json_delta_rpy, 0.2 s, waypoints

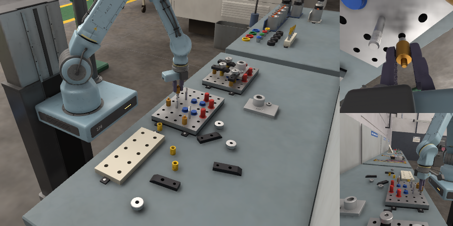R 357 286 69, 0 1 -100, -57 -82 -1, 19. Base. Camera 871 -672 667, -42 72 -56, 86 51 0

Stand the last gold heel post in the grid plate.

{"arm": {"position": {"x": 0.0, "y": 0.0, "z": -2.0}, "grip": 0.00}}
